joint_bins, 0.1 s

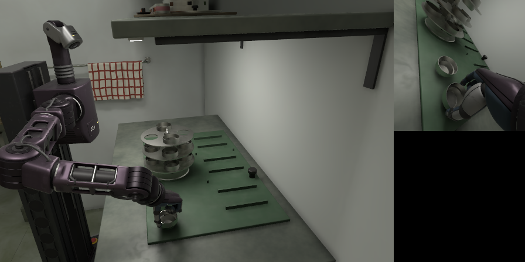R joints 86 87 -99 92 121 -54 -59, 424 -392 889, 0 -1 -100, 62 78 0, 34, tips 13 8 105, 13 71 106, 6 36 60, -8 34 53, -18 33 48. Torso joints 622. Base. Camera 499 -1017 1424, 3 92 -39, 100 -4 -3

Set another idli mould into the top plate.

129 128 129 129 127 127 129 58 128 128 128 128 128 128 128 128 127 128 128 127 128 128 127 128 128 128 128
